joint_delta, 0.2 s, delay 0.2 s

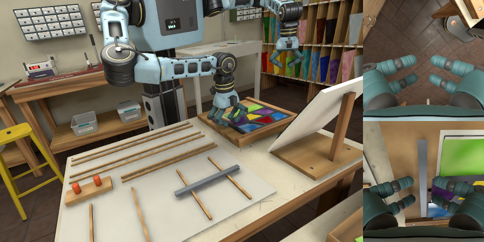R joints 53 30 -83 101 56 -80 -4, 399 -55 866, 2 7 -100, 25 97 7, 28, tips 19 -22 109, 19 22 109, -19 22 109, -19 -22 109. L joints 107 77 -124 118 -95 73 -109, 397 332 979, 0 0 -100, -86 -51 0, 20, tips 19 18 109, 19 -18 109, -19 -18 109, -19 18 109. Torso joints 794. Base. Camera 818 -554 1211, -74 52 -43, 62 77 -13

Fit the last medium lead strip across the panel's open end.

R479537528510512588456501t500499500i500500500m500500500r500500500 L500500500499500500499501t500500500i500500500m500500500r500500500 B500500500
